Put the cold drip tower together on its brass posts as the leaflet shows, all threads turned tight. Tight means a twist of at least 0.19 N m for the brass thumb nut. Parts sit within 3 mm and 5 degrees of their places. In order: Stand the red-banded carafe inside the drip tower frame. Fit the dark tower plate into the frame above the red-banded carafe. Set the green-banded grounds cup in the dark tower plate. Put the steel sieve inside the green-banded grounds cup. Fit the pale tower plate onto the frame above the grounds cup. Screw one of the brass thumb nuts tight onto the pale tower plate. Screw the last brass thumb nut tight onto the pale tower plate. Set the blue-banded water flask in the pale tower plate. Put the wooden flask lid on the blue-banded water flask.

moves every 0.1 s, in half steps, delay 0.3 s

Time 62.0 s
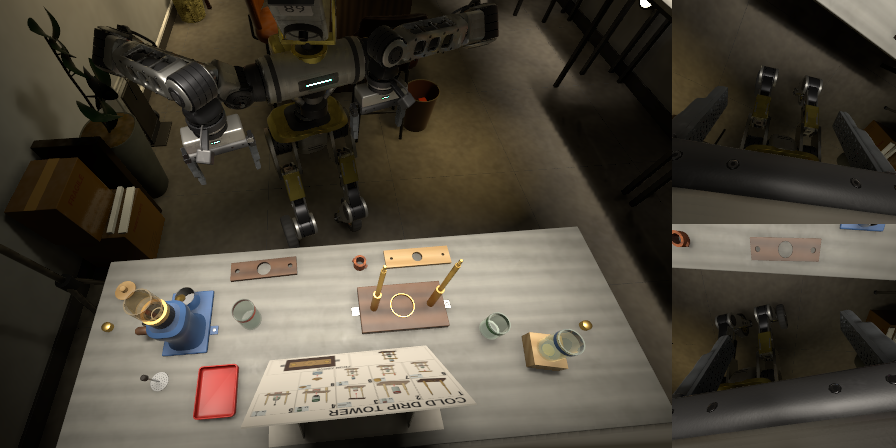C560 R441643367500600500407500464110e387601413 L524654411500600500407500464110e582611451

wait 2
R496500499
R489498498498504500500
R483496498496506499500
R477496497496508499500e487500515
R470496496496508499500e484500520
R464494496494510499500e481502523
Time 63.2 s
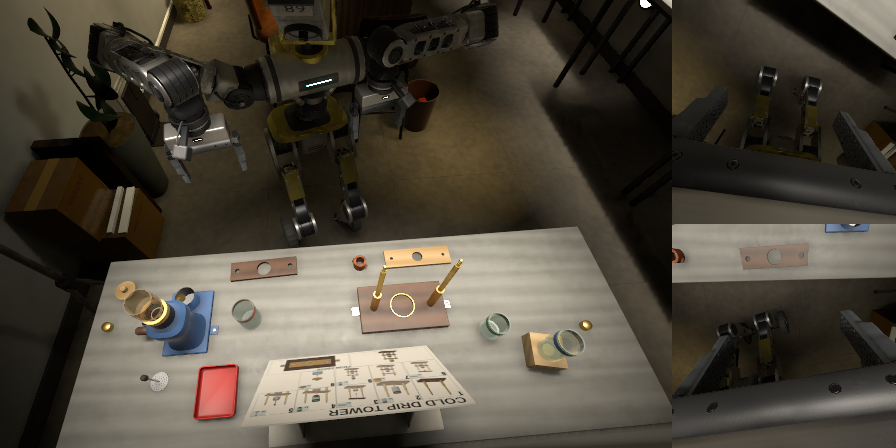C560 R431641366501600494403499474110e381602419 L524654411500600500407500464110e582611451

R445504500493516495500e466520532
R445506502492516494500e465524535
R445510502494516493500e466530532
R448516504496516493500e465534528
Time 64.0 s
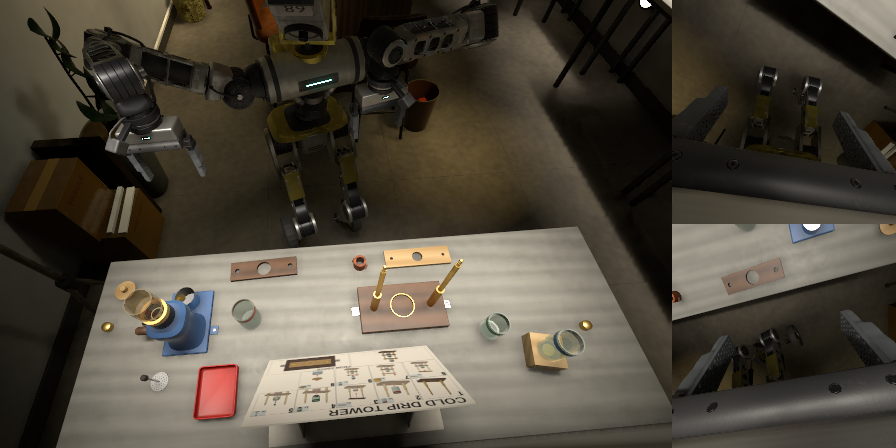C560 R408645366508598484400507497110e366614432 L524653411499600500407500464110e583611451

R480536501498506490500e476552510
R489538498498504490500e480552503
R499538496498502490500e483554498
R508536492496500491500e488550492
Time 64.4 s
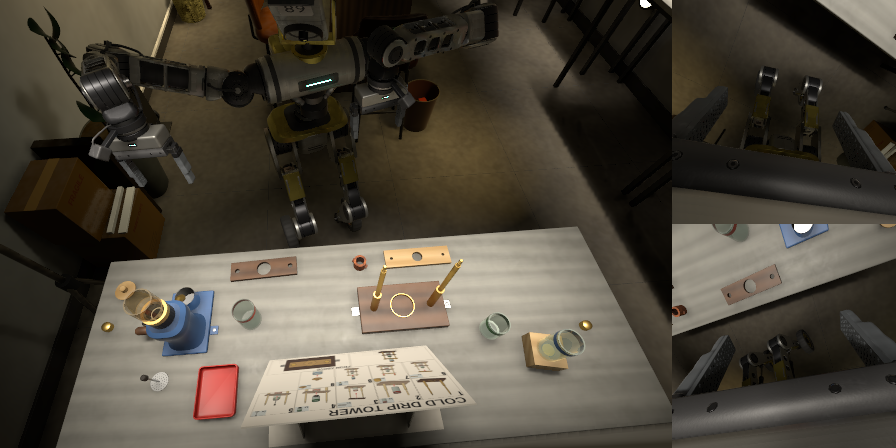C560 R401652367514597480401515504110e360625436 L524653411499600500407500464110e582611451

R516534490496496493500e491550488
R524530490496494493500e496546481
R534526488495492495500e500546471
R540522487493490497500e503538469
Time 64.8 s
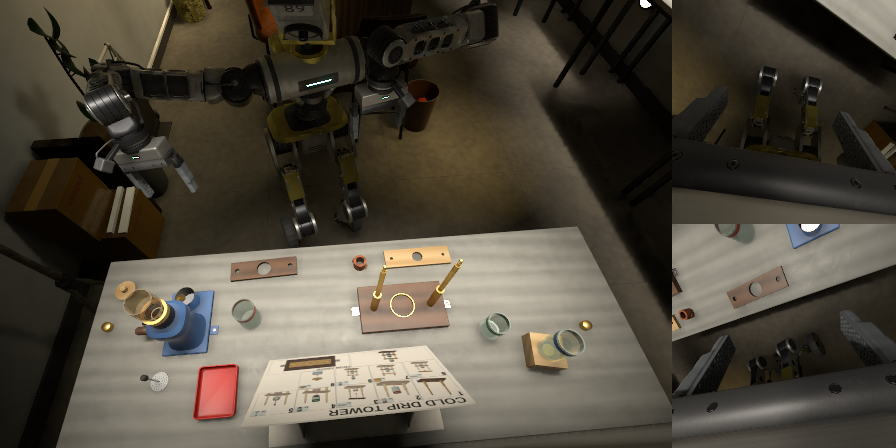C560 R403660365521595477403522503110e357636434 L524654411500600500407500464110e582611451

R544518486493490497500e507530466
R546512485492490500500e508524465
R548508487492488502500e510518463
R549502489490486502500e514514462
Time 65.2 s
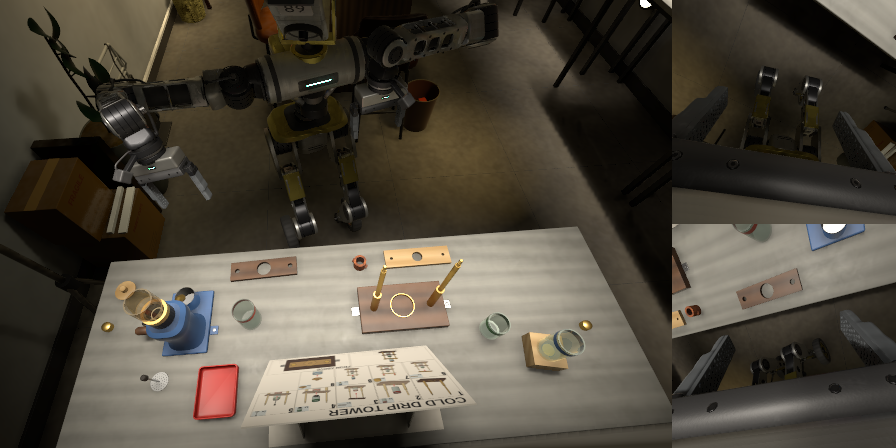C560 R411665362526593475403525495110e357645428 L524654411500600500407500464110e582611451

R549498491489486505500e514510464
R547494491489488505500e517504465
R543492492489488505500e516494470 Le500496500
R539492493489488507500e514490472 Le498500500
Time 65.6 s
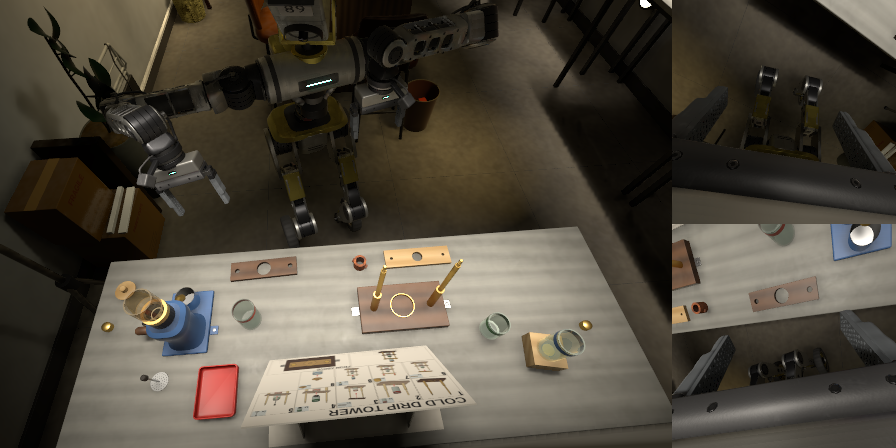C560 R422665360526592471404522484110e360648419 L524653411500600500407500464110e582611451

R539488493486490509500e518486473
R538486495486490509500e517484476
R530486497489492507500e514484480
R524488497489492507500e514486482
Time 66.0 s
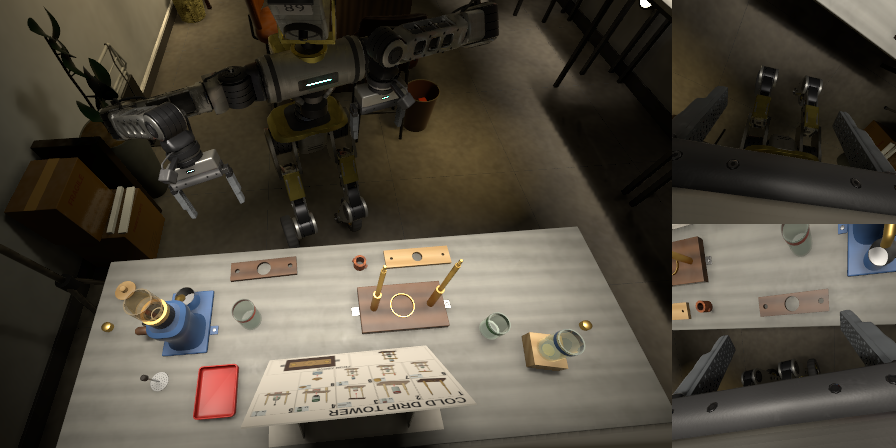C560 R431664358524590465405515474110e364646413 L524654411500600500407500464110e582611451

R522488497490494509500e511484485
R520488497491494506500e510480490
R516490498491496506500
R510492500493496506500
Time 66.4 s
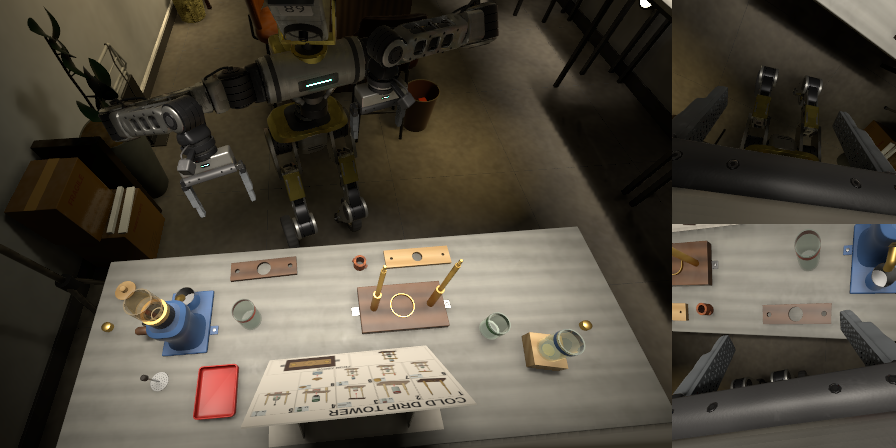C560 R437661357521589458406507468110e367643409 L524654411500600500407500464110e582611451

R508494500495498503500
R508494498497498503500
R504496499497498503500
R502498500
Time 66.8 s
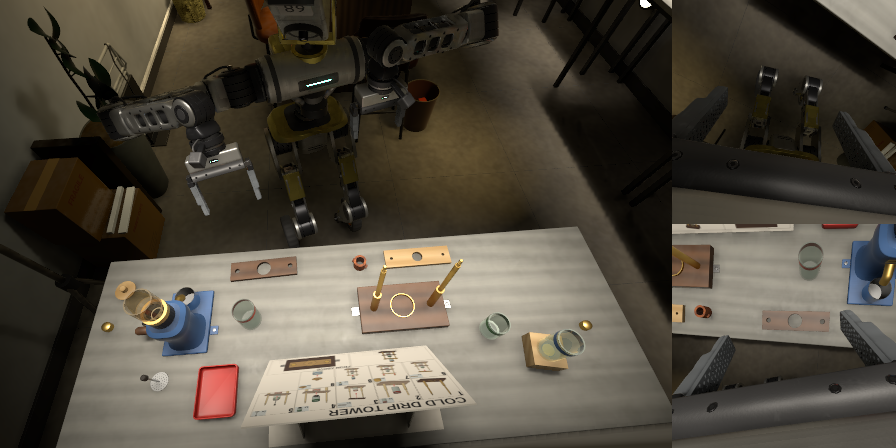C560 R439659357518587454406502465110e368640407 L524654411500600500407500464110e582611451

hold
hold
L514510499498500500500
L533520499496500499500
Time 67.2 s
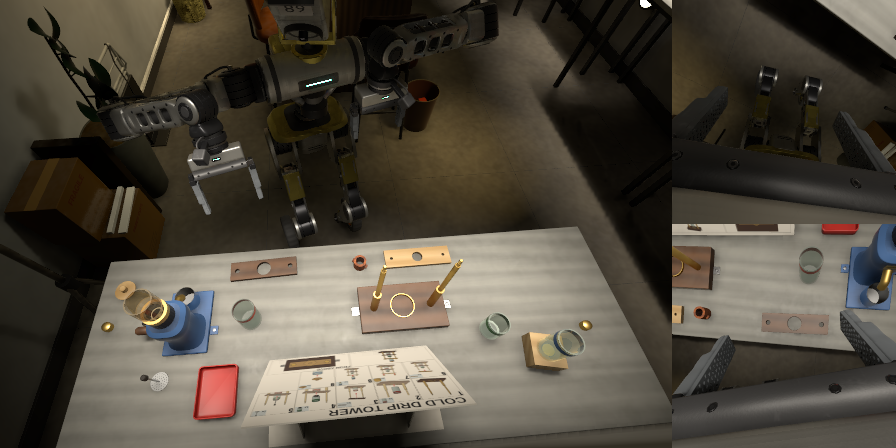C560 R440658357518587453407500464110e369640406 L524654411500600500407500464110e582611451

L556532495488500494500
L574542491480500492500
L586548491475500489500
L592548491473500488500
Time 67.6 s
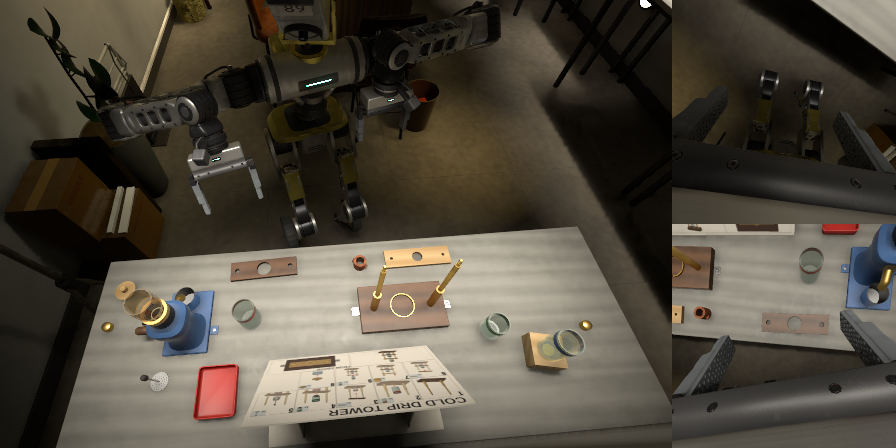C560 R440658357518587453407500464110e369640406 L531658410501600496407500464110e587614455

L592548489473500490500
L590548490473500490500e542548577
L584548491475500489500
L574542493477500491500
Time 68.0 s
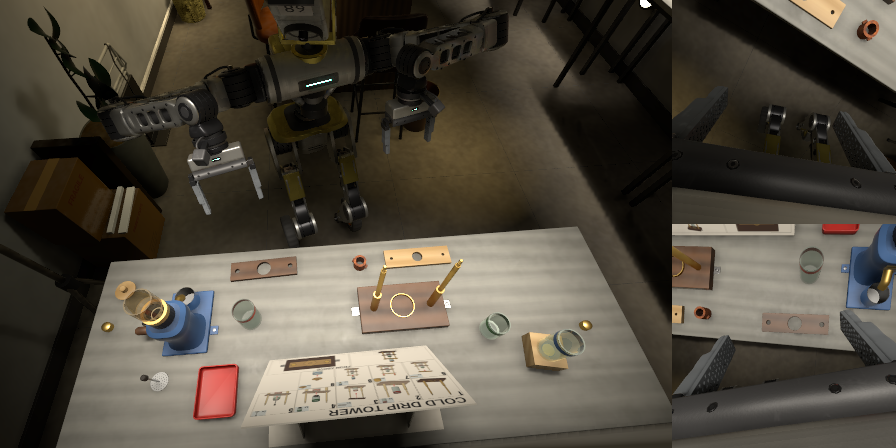C560 R440658357518587453407500464110e369640406 L550668408509597476407499464110e599625468

L556532495486500493500
L536520498
L516510498498500498500
hold
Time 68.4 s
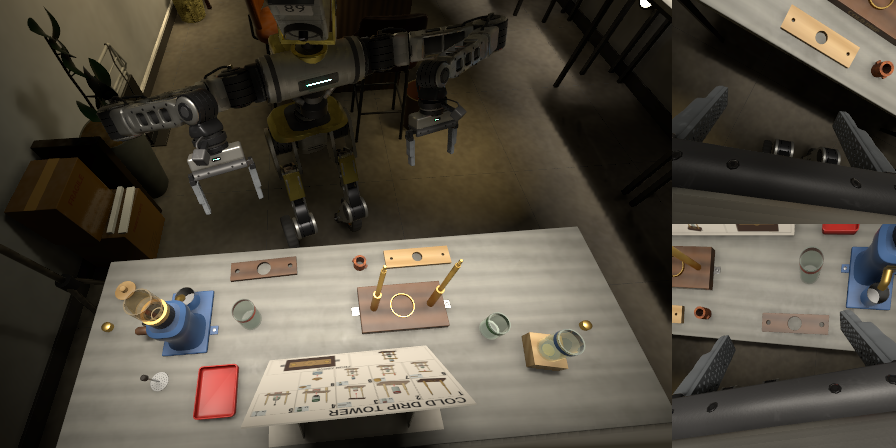C560 R440658357518587453407500464110e369640406 L566678407515591461407500464110e605634482

L500500500500500500500
hold
R500498500
R500490500e499484504 L500490500e500488500
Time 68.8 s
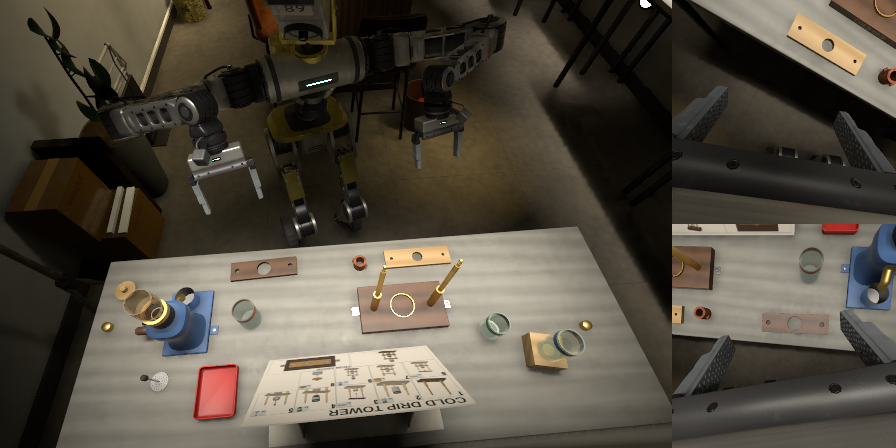C560 R440658357518587453407500464110e369640406 L568679406515591460406500465110e605636484

R500474500e499470504 L500474500e500472500
R500460500e500460500 L500460500e500460500
R500452500e502454500 L500452500e500454500
R500450500e502454500 L500448500e500454500
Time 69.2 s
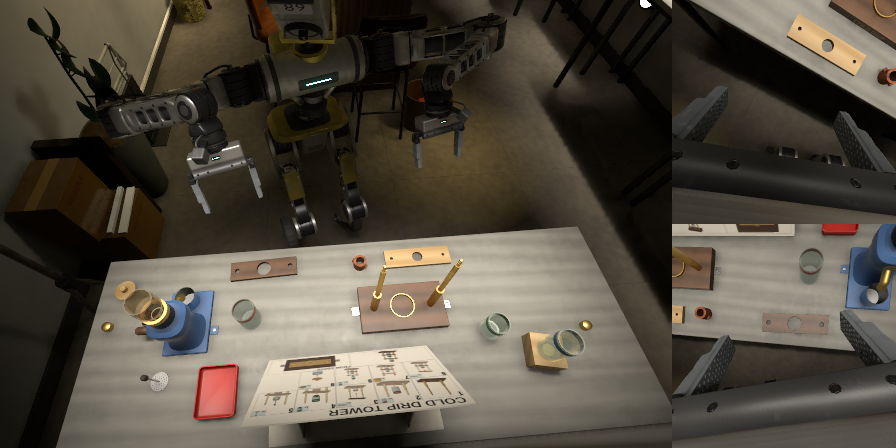C560 R440656357518586453407500464110e369636407 L568676406515591460407500465110e605633484

R500454500e502458500 L500454502e500458500
R500460500e500460500 L500460500e500460500
R500466500e498462502 L500468500e500462500
R500480500e497472503 L500480500e500470500
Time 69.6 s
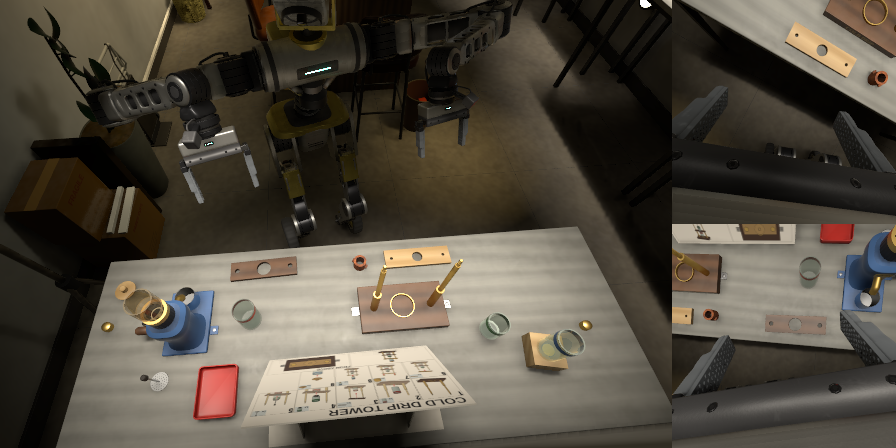C560 R440644357518587453407500465110e369627406 L568664406515591461407500465110e605623484

hold
L500500500
hold
hold
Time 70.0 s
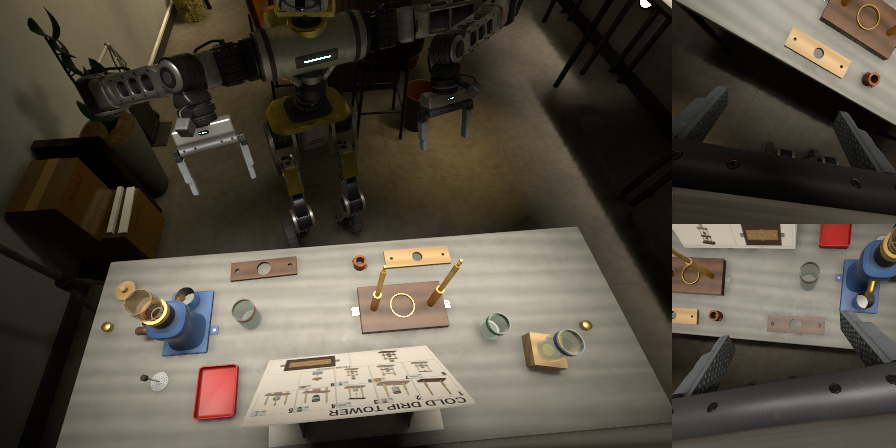C560 R440640357518587453407500464110e368621407 L568661406515591460407500465110e605617484

hold
B501500502
B505500510
B510500521
B515500532
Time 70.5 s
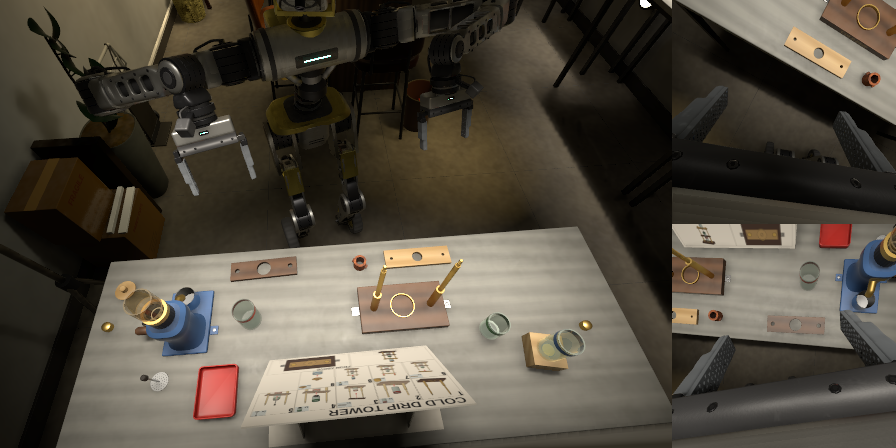C560 R440640357518587453407500464110e369621407 L569661406515591460407500464110e605617484

L502500500 B519501542
R502500500 L502500502 B524501551
B527502559
R504500499 B530502566
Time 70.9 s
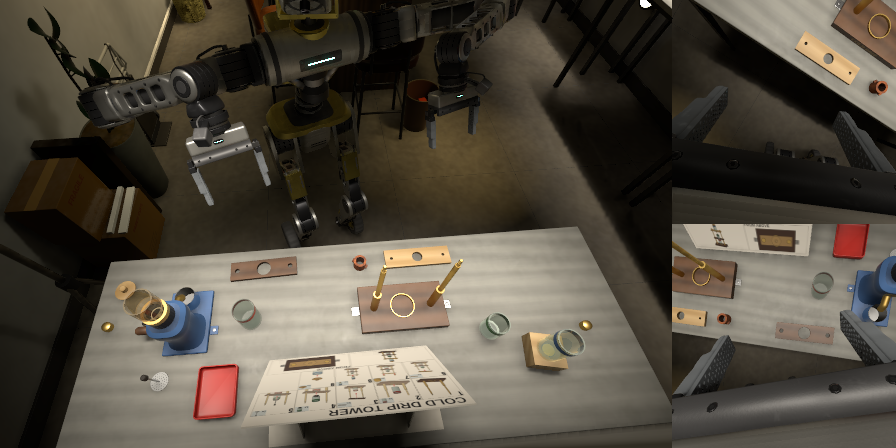C560 R457640347523587455411500454110e378621392 L579660411520591462411500454110e606617490

B533502571
B535502575
B536503578
B536503579
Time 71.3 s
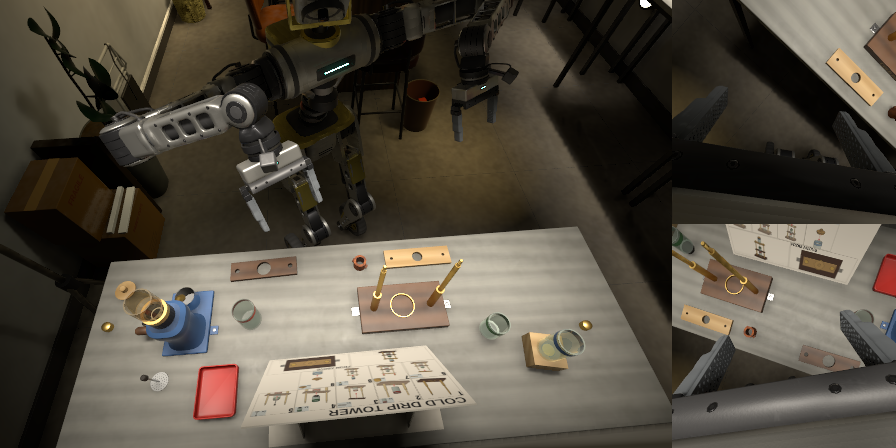C560 R487640335530587460421500439110e404621362 L595660420526591466421500439110e608617505

L500500502 B536503578
B535502575
B533502571
B530502566
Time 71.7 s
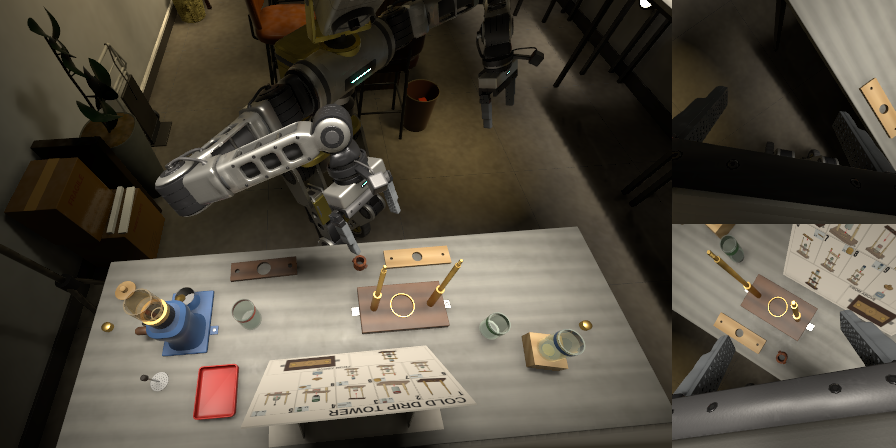C560 R529640328539587469437500422110e442621335 L614661436533591473437500422110e606617521

B527502560
B524501552
B520501542
R498500498 L500500498 B515500532
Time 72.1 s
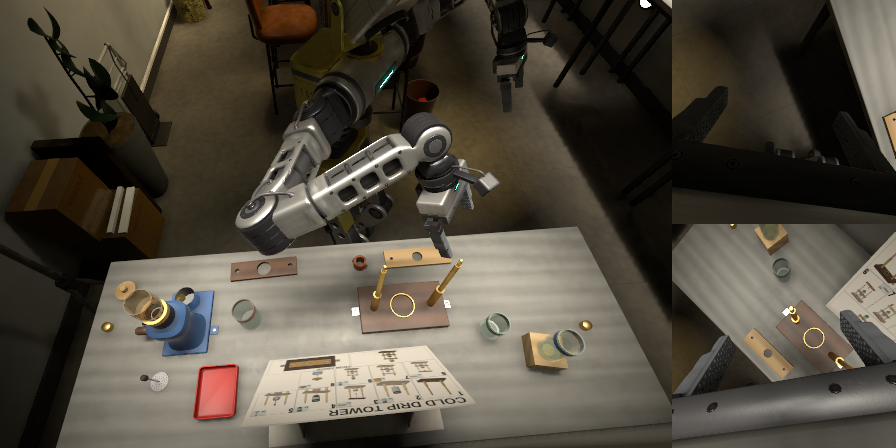C560 R565640330544587477454500411110e478621319 L627661453538591481454500411110e601617535

B510500522
B505500511
R498498498 L500498498 B502500500
B502500491
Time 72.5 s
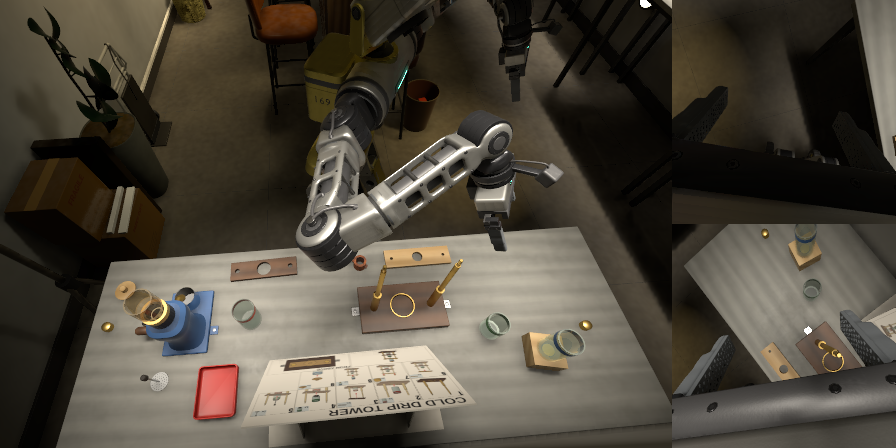C560 R584640334547587482464500407110e498621313 L632661462539591485464500407110e598617541

R498500498 B504500482
B506500473
L500502498 B509500464
R500500498 B511499456
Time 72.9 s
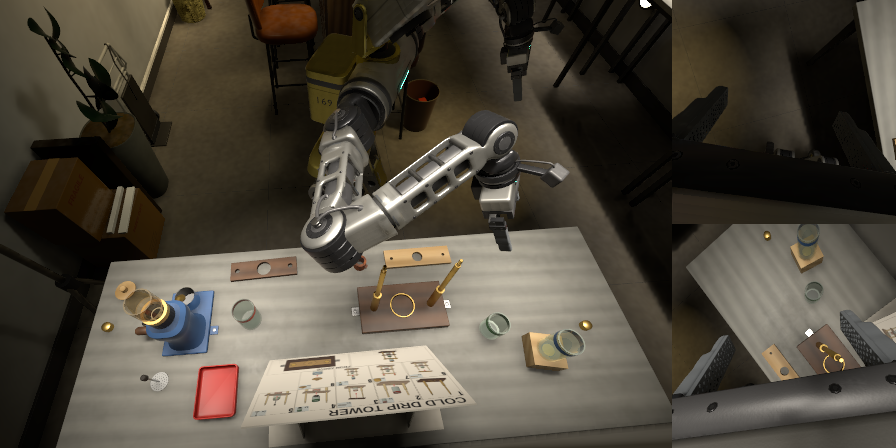C560 R581640332546587481462500408110e496621313 L633660459539591484462500408110e602617539

B513499449
B514499442
R498500500 B516499436
B517499431
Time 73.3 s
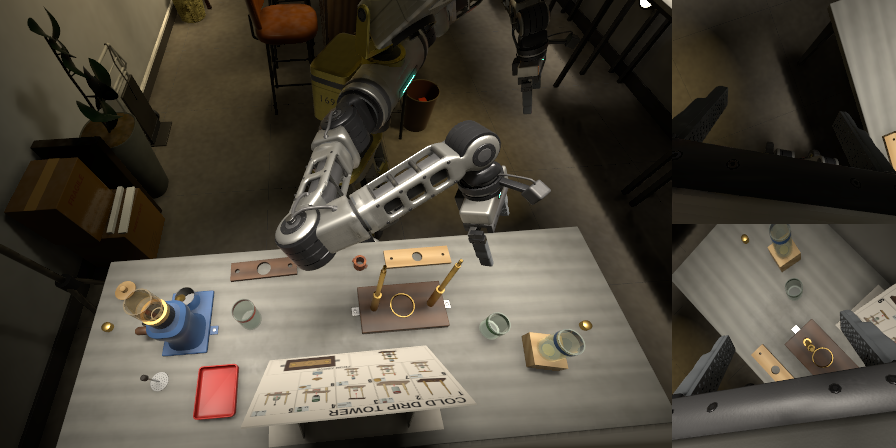C560 R570640322543587475450500413110e483621315 L638661441537591479450500413110e617617524

L502500498 B518499427
B519499423
B519499420
R500500498 B519498419
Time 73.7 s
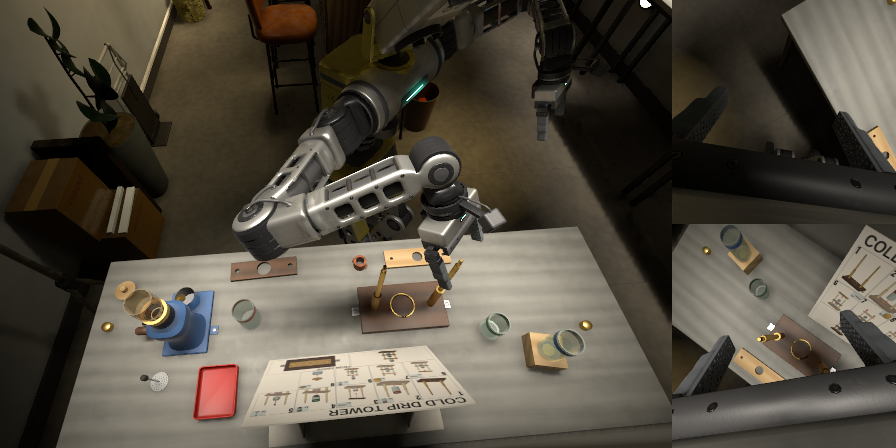C560 R550640309537587467433500425110e464621321 L642661412532591472433500425110e639617498

L498498500 B520498419
B520499420
B519499421
R500500502 B518499424
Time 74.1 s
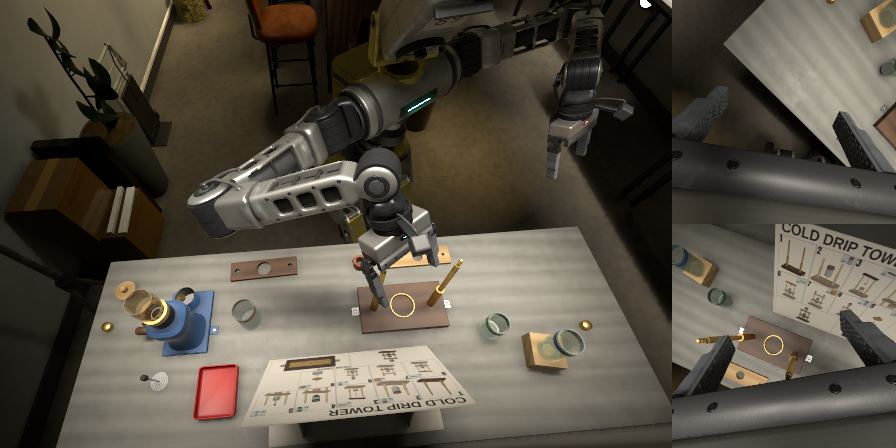C560 R524640301528587458417500444110e443621333 L638661378524591465417500444110e656617462

B518499427
B517499432
B515499437
B514499444
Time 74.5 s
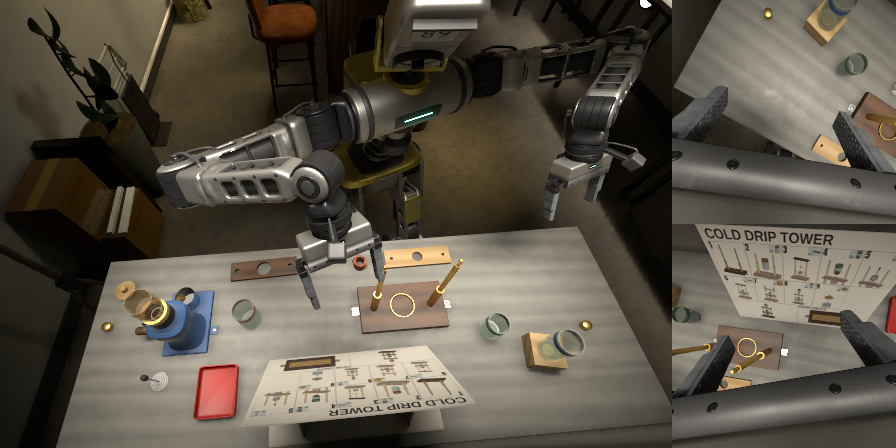C560 R498640298518587453406500465110e427621349 L627660347515591461406500465110e664617424

L500500502 B512499451
B510499458
R502500500 B508500466
B506500475
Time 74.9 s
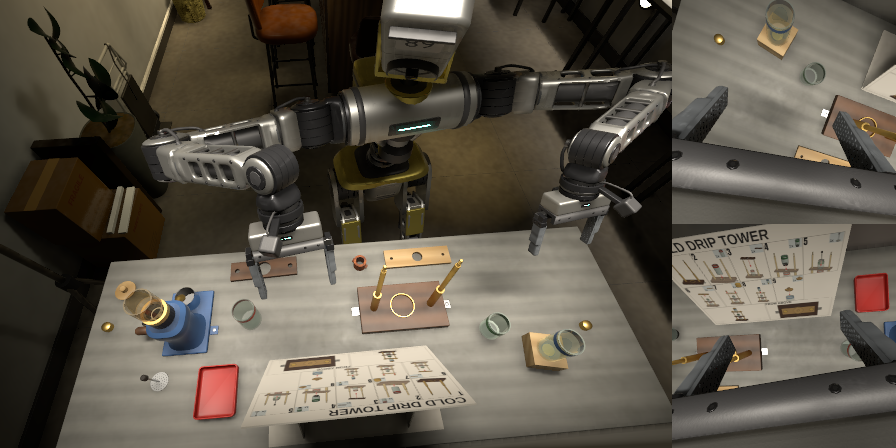C560 R478640301509587451402500482110e417621363 L614661326508591459402500482110e663617396

L502500502 B504500484
R502500500 B502500493
hold
hold
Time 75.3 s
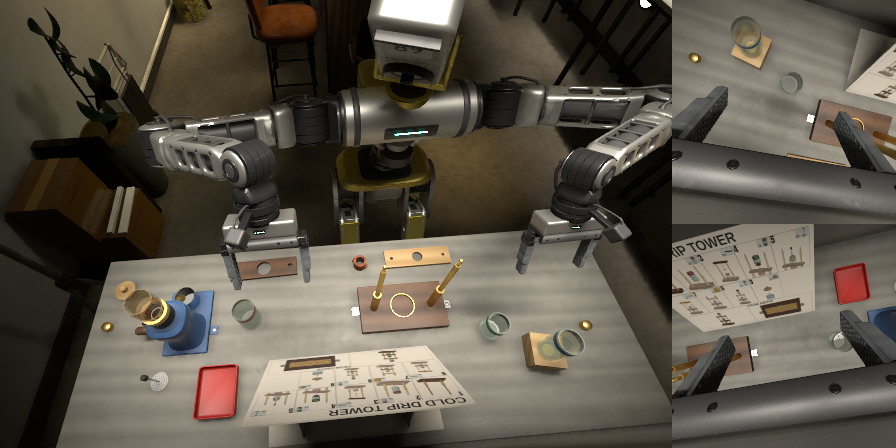C560 R470640303505587450401500490110e413621370 L606661317504591458401500490110e662617383

hold
hold
R493516504500500500480
R483534508
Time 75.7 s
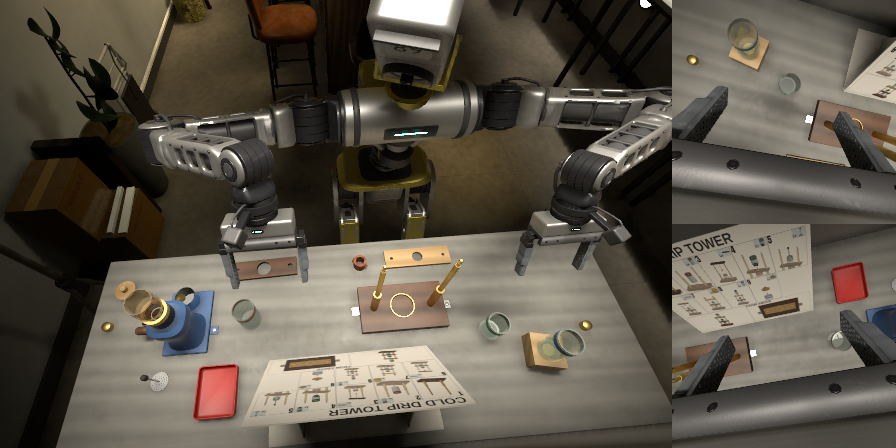C560 R470640303505587450401500490110e414621369 L606661317504591458401500490110e662617383

R470556513
R461574517
R457588520
R456592522
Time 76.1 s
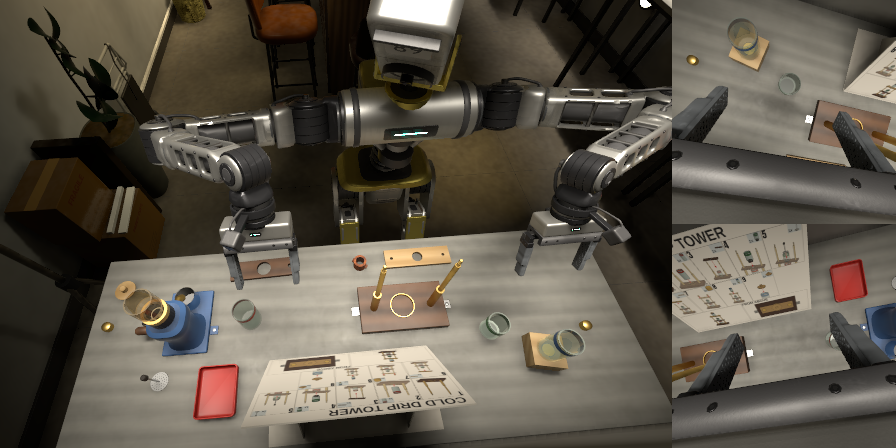C560 R466647304505587450400500490090e411625375 L606661317504591458400500490110e662617383

R454592525500502500500
R454590525
R454590525e502526569
R454592525
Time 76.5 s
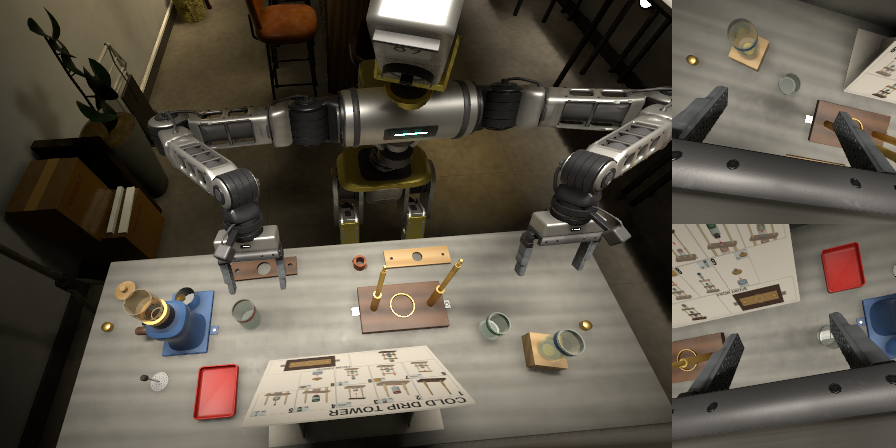C560 R456667309505587450400500491090e408633391 L606661317504591458400500490110e662617383

R454592525
R452590525500502500500
R454584525
R460576522e506504527
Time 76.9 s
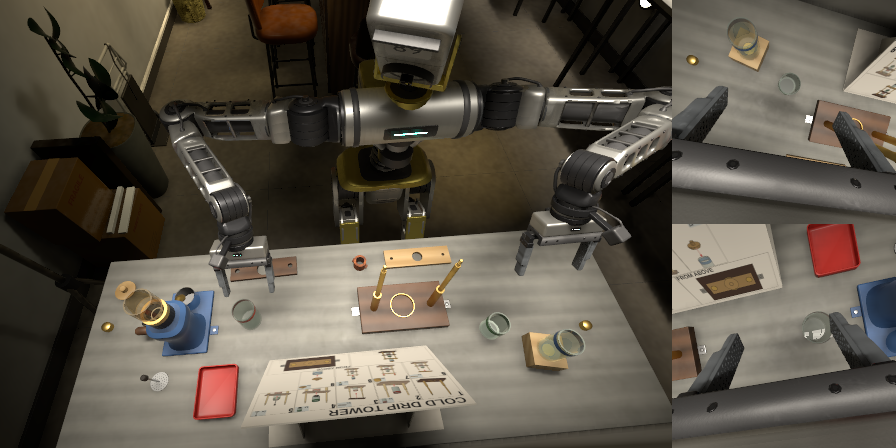C560 R446687315505586450400500491090e409637405 L606661317504591458401500490110e662617383

R469556515
R479536509
R489518505
hold
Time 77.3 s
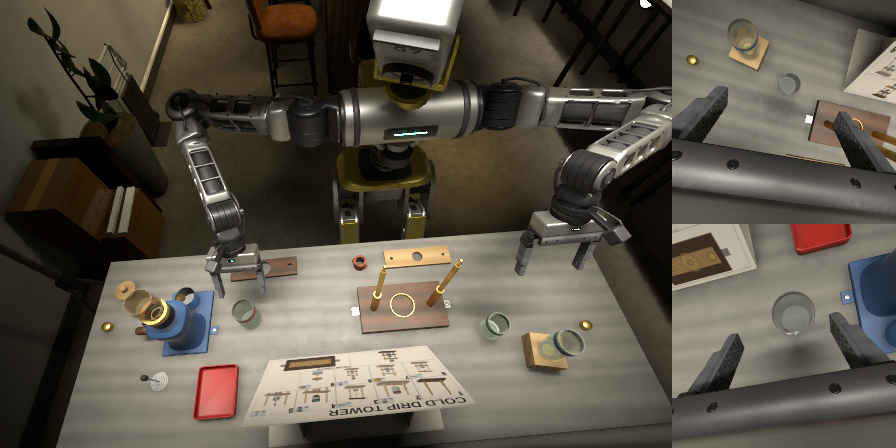C560 R438703319504586450400500491090e410637412 L606661317504591458401500490110e662617383

hold
hold
hold
hold
R502498500
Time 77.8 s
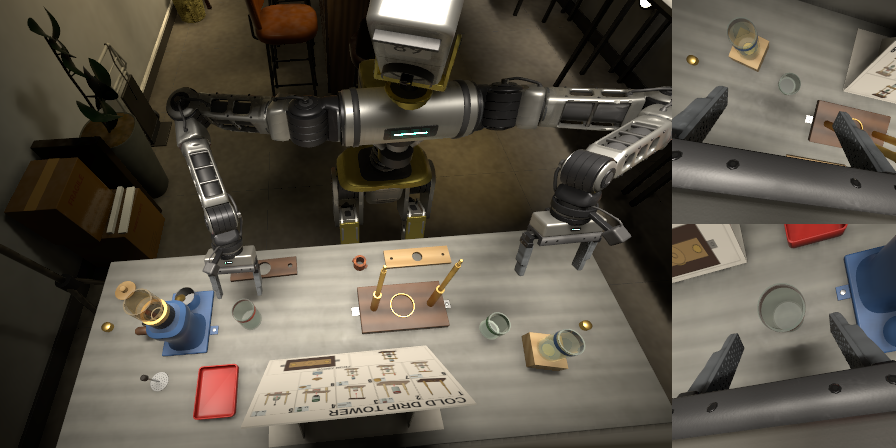C560 R436706320504586450400500492090e410637412 L606661317504591458401500490110e662617383

hold
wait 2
R500514492
R502528483
R503540477
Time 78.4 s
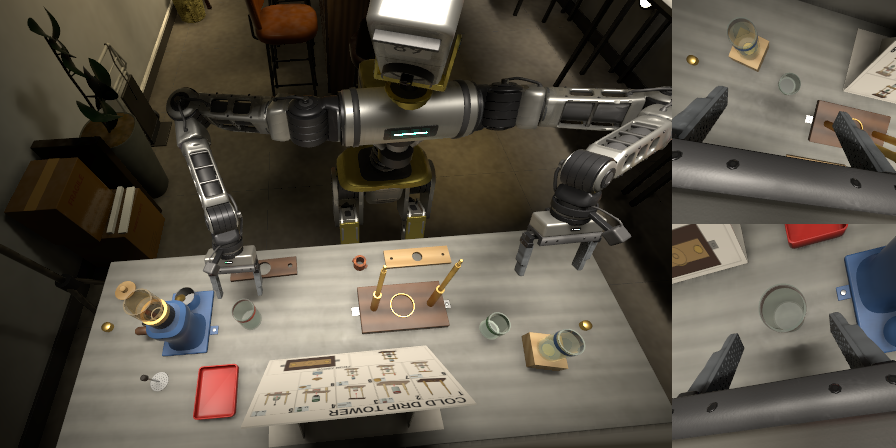C560 R437705320504586450400500492090e410637412 L606661317504591458401500490110e662617383

R502548473e492488440
R502554471e494486430
R502552473
R501540477
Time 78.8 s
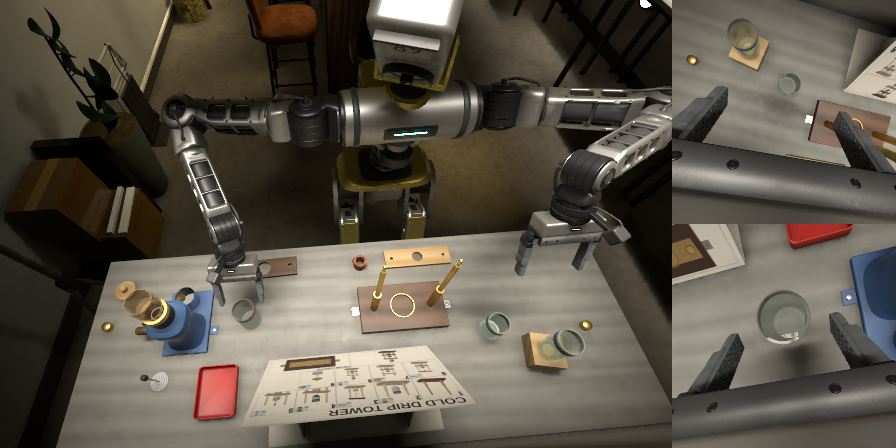C560 R437713315504586450400500492090e408636402 L606661317504591458400500490110e662617383

R502528483
R501522487500500502500
R500518492
R501510496
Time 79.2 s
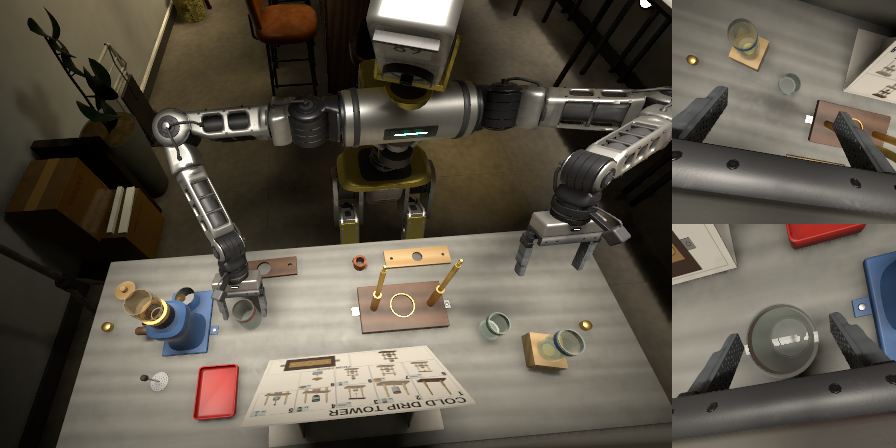C560 R437723310504586450400500492090e408635391 L606661317504591458401500490110e662617383

hold
hold
hold
hold
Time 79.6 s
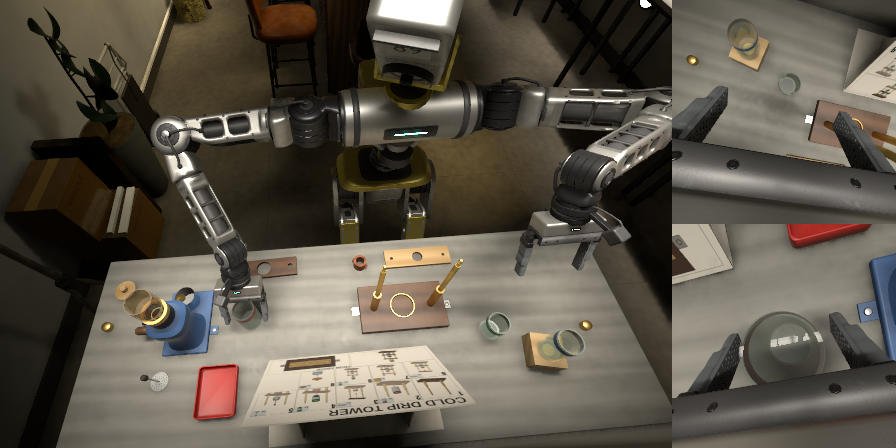C560 R438725308504587450400499491090e408635388 L606661317504591458401500490110e662617383

R500498500500500500460
R500498500500500500460
R500500498500500500460
R500500500500500500490
R500492500500500500490
R500476500500500500490
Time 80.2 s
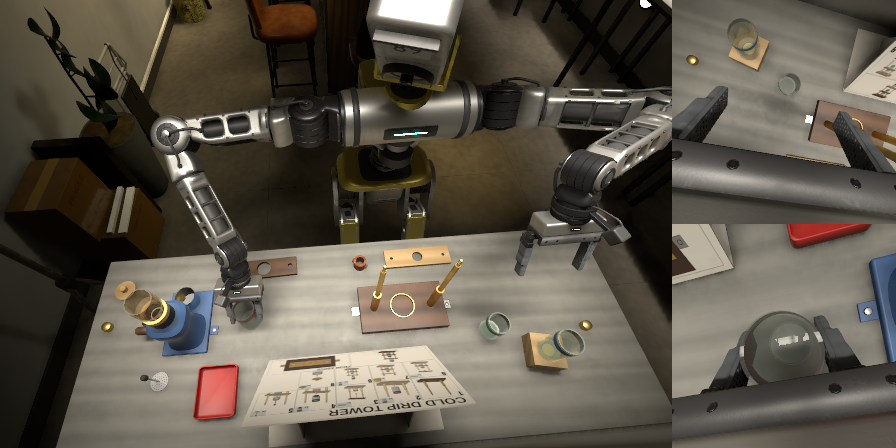C560 R438725308504587450400499492057e408635388 L606661317504591458401500490110e662617383

R509464496
R523464493
R549470489500498500500
R579476488
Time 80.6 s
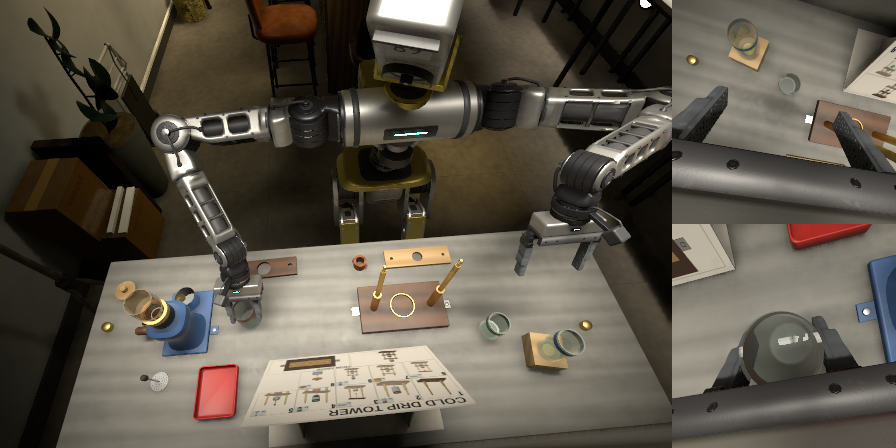C560 R438722308504587450400499492057e408635390 L606661317504591458401500490110e662617383

R599482494500496500500
R606488506500494500500
R606490517500494498500
R606490525500494498500
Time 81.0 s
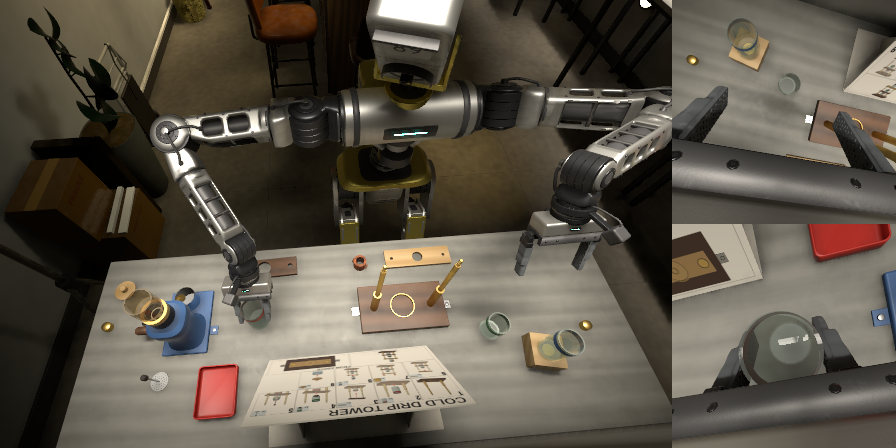C560 R451716306504587450400499490057e409635382 L606661317504591458401500490110e662617383

R604492532500494500500
R603492538502494500500
R601490545502494498500e545510418
R599490547500494498500e556512413
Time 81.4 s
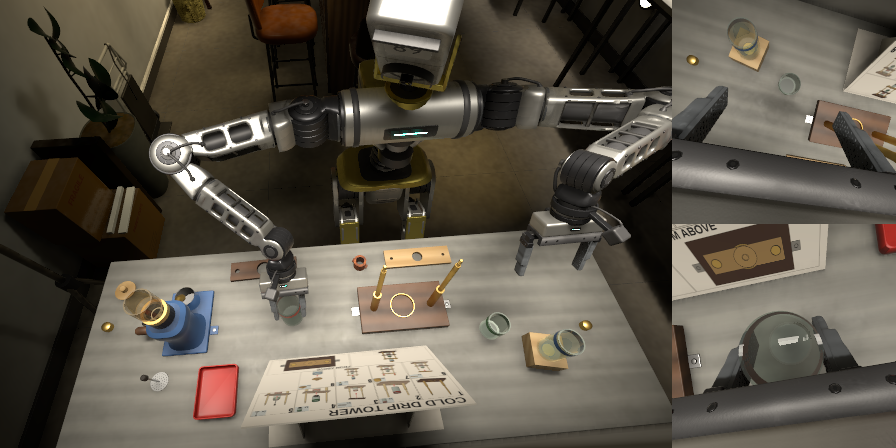C560 R474713310507587450401500486057e414637367 L606661317504591458401500490110e662617383

R596490550500496500500e566524413
R596492552502496500500e581532414
R596492552500494500500e594536417
R596492552500494500500e607536422
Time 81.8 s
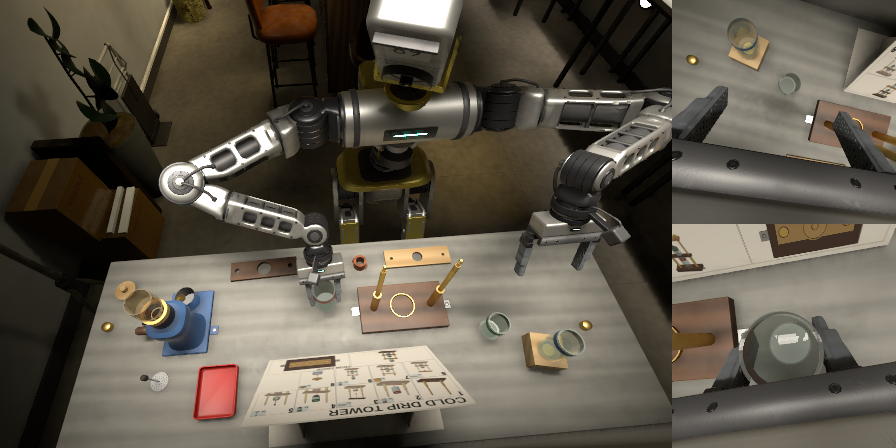C560 R496711320509587451402500482057e425640348 L606660317504591458401500490110e662617383

R599494549500494500500
R602496542500494500500
R599500529502494498500
R591506510
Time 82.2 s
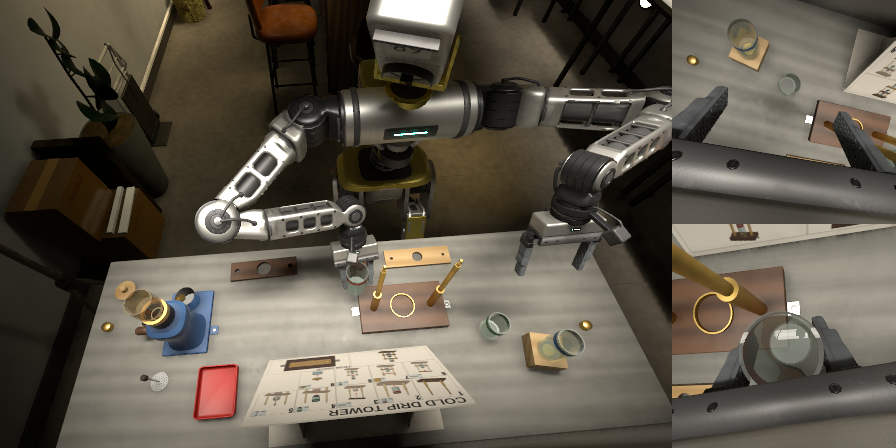C560 R517710331511587451402500478057e449648331 L606661317504591458401500490110e662617383

R575510487500496500500
R554512467
R533514445500498498500
R515518431
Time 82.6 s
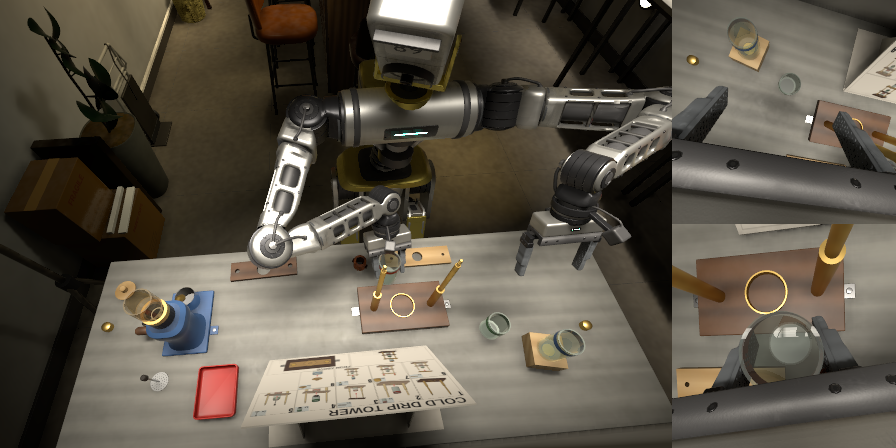C560 R538711335513587452403500475057e470654325 L606661317504591458401500490110e662617383

R507516431
R504510446
R501506469
R499502488
